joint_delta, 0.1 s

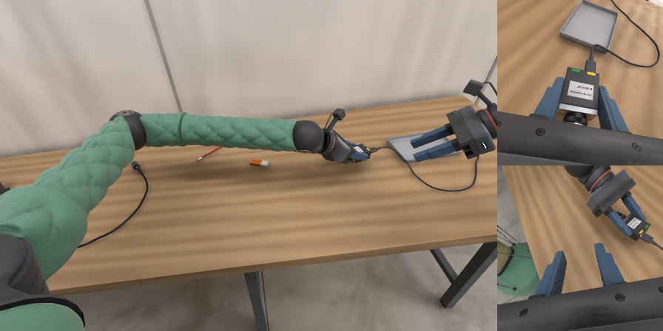R joints 68 34 -56 88 -61 86 -63, 811 -50 181, -34 73 -59, 91 42 1, 40. L joints 74 47 -84 109 37 -41 -131, 883 109 58, 72 -43 -54, -51 -86 0, 44. Torso joints 564. Camera 210 -117 607, 52 55 -65, 65 -75 -11

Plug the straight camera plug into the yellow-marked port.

R494511505511501491506500 L476479507475457499529484
